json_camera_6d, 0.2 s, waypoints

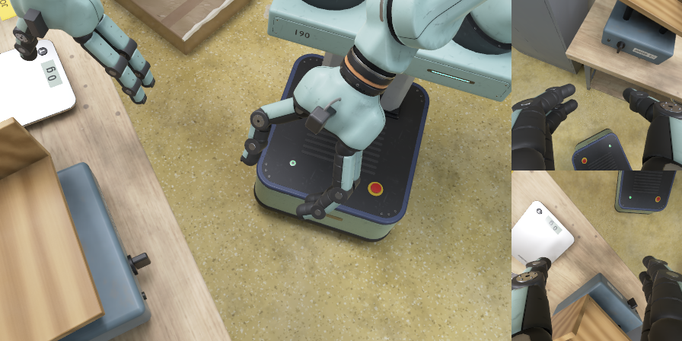R -250 -150 735, -4 42 91, 95 30 -10, 152, tips 0 -92 177, 15 90 178, -15 90 178. L 41 13 689, -45 66 60, -76 -63 13, 81, tips 0 58 177, 15 -46 178, -15 -46 178. Camera 802, 4 -42 -91
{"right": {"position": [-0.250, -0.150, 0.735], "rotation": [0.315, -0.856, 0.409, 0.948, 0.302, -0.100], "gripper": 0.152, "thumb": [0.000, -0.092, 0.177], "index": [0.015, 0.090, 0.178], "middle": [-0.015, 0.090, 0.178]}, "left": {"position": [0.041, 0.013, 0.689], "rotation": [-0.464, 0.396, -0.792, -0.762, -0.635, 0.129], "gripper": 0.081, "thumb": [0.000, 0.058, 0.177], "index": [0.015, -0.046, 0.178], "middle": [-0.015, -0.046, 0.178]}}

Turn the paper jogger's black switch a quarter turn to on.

{"right": {"position": [-0.250, -0.151, 0.736], "rotation": [0.315, -0.856, 0.409, 0.948, 0.302, -0.100], "gripper": 0.152, "thumb": [0.000, -0.092, 0.177], "index": [0.015, 0.090, 0.178], "middle": [-0.015, 0.090, 0.178]}, "left": {"position": [0.013, 0.028, 0.705], "rotation": [-0.451, 0.262, -0.853, -0.704, -0.692, 0.160], "gripper": 0.062, "thumb": [0.000, 0.049, 0.177], "index": [0.015, -0.034, 0.178], "middle": [-0.015, -0.034, 0.178]}}
